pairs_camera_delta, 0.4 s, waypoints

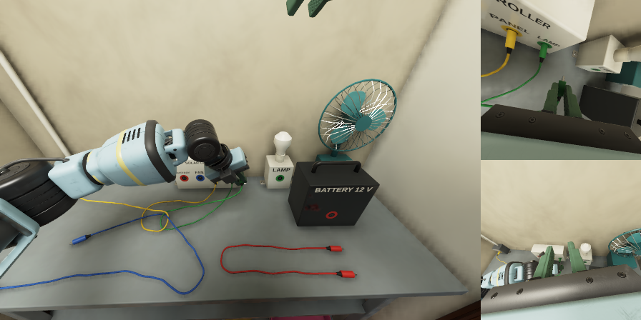R 95 -229 233, -27 -1 96, 95 -17 26, 28. L 1 64 506, 40 51 76, 90 -39 -21, 13. Base. Camera 1291, 0 -84 -54

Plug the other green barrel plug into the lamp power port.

R: position x=+0 y=+0 z=+0 | L: position x=+107 y=+44 z=+36 rotation rx=+0.2 ry=+2.7 rz=-2.5 grip=-13 | base forward=+0 left=+0 turn_left=+0.0
